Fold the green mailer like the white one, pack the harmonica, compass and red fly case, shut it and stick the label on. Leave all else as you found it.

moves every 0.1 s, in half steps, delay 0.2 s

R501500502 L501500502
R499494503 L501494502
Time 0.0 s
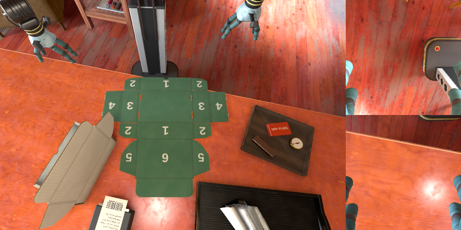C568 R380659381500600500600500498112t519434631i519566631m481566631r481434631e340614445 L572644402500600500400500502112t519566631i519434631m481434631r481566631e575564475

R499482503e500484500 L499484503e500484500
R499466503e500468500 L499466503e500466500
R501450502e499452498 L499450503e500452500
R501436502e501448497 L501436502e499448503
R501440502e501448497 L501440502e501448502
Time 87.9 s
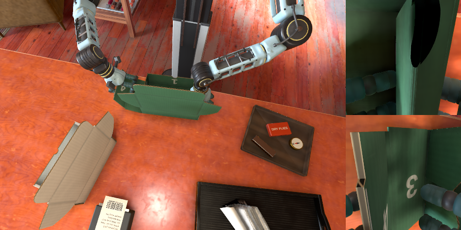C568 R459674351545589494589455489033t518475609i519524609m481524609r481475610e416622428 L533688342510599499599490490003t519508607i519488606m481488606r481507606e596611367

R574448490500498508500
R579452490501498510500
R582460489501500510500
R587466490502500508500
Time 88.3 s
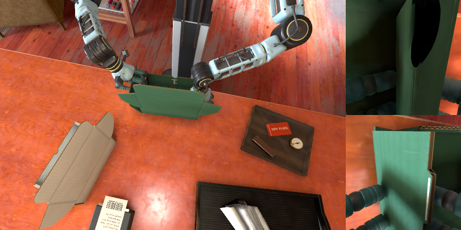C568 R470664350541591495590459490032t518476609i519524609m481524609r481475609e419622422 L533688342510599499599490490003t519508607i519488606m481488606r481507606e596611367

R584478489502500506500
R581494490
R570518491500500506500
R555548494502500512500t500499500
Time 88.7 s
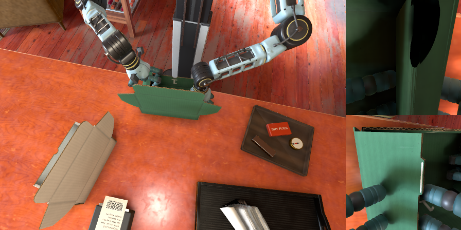C568 R484660348537593496592462489031t518476609i519524609m481524609r481476609e426623415 L533688342510599499599490489003t519508607i519488606m481488606r481507606e596611367

R537556497502500514500
R518544499r500501500
R498506501498500501500t500500501
R480460502497500490500
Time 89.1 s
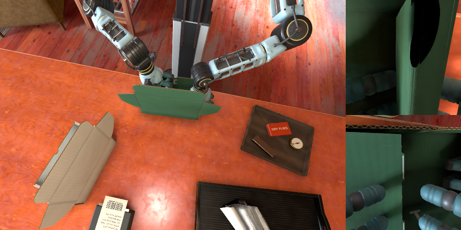C568 R491667347532595497594468489032t518476608i519524609m481524609r481476609e431624412 L533688342510599499599490489003t519508607i519488606m481488606r481507606e596611367

R449436505497500482500t500499501r500499500
R415438510497500478500
R376454513499500477500t500499501r500499501
R346472516497500478500t500499501
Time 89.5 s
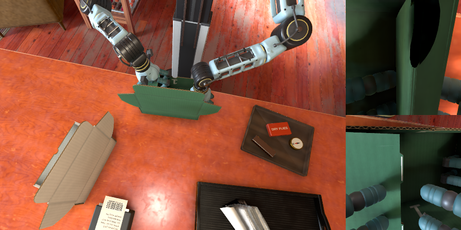C568 R487661348537593495592463489032t518476609i519524609m481524609r481477609e428624413 L533688342510599499599490489003t519508607i519488606m481488606r481507606e596611367

R324490519499500482500
R312506521498500488500
R340512518500500494500
R401510512t500501499
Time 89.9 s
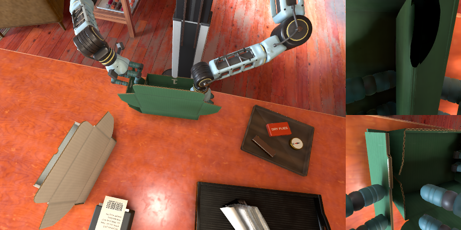C568 R461657350548588494587452490033t518475610i519524609m481524609r481476609e415619425 L533688342510599499599490490003t519508607i519488606m481488606r481507606e596611367

hold
hold
R500500500500500500500
hold
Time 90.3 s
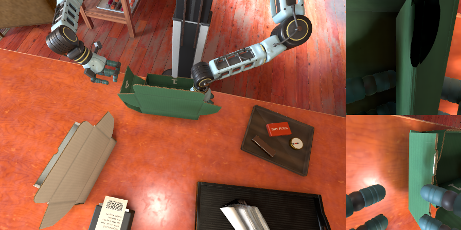C568 R445658352550587494586450490032t518476609i519524609m481524609r481476609e410616431 L533688342510599499599490490003t519508607i519488606m481488606r481507606e596611367

hold
R497532499
R502562499
R532576496
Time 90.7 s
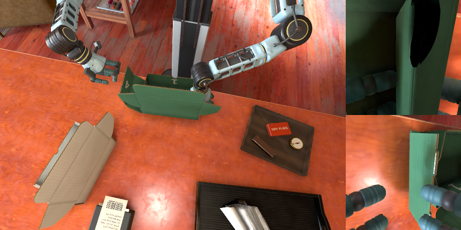C568 R444659352550586494586450490032t518476609i519524609m481524609r481476609e410616432 L533688342510599499599490490003t519508607i519488606m481488606r481507606e596611367

R567566492
R587552490498500492500
R593538488497500484500
R591514489
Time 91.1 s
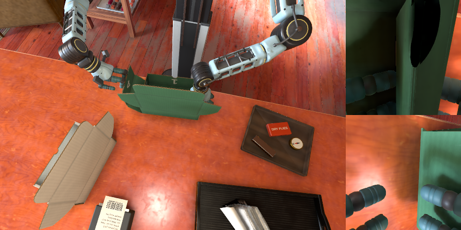C568 R452671352551586494585449490032t518476609i519524609m481524609r481476609e414621430 L533688342510599499599490490003t519508607i519488606m481488606r481507606e596611367

R591492489499500496500
R585484490500500508500
R577488491501500516500m500501501
R560498492503500524500
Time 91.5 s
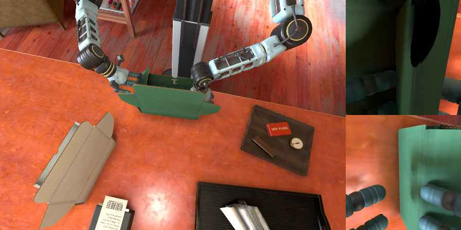C568 R466672350555583493583444490032t518476609i519524609m481524609r481476609e418624428 L533688342510599499599490490003t519508607i519488606m481488606r481507606e596611367

R551510495503500530500i500503502
R538526495506500540500i500504503m500505503
R526538496507500548500i500504503m500504503
R514548498506500555500
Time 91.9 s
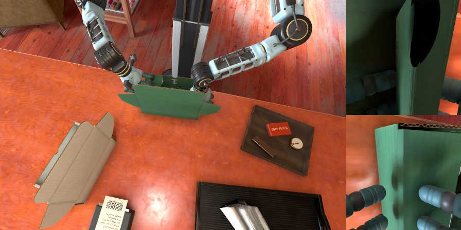C568 R475671349543590495589457490031t518476609i519523608m481523608r481476609e422625423 L533688342510599499599490490003t519508607i519488606m481488606r481507606e596611367

R506552500505500557500i500502502m500502502
R500554500505500549500m500501501
R496552499504500539500
R496538499503500524500
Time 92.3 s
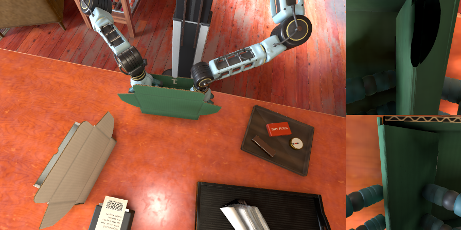C568 R477680349511599499599489488034t518475609i519526610m481526610r481475610e430625413 L533688342510599499599490490003t519508607i519488606m481488606r481507606e596611367

R496522501m500499500
Rt500500501i500499500
hold
Ri500499499m500499499r500501499
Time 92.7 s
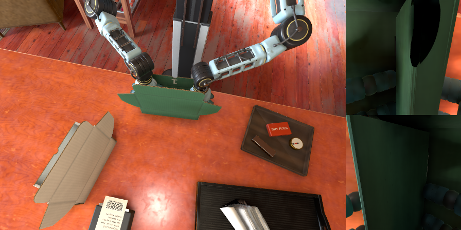C568 R476684349501600500599499488034t518476609i519526610m481526610r481475610e433625411 L533688342510599499599490489003t519508607i519488606m481488606r481507606e596611367

Ri500498499
R496504501501500502500m500498499
R490506503501500504500
R486506502
R484506503500502506500t500500499
